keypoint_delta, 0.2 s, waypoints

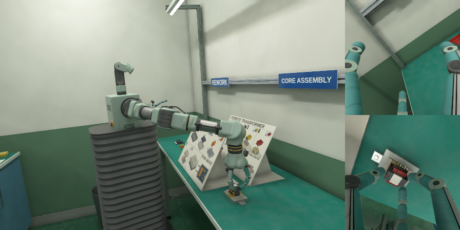R 231 461 877, 0 100 0, 28 0 -96, 42, tips 0 -45 147, 17 10 147, -19 11 147. L -77 249 1916, 99 7 8, 8 5 -100, 142, tips 0 82 147, 71 -41 147, -71 -41 147. Base. Camera 520, -1 16 99, 100 9 0

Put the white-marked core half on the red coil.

R501462500490501541507500458t500485500i525514500m477513500 L500500500499500500499500500 B500500500
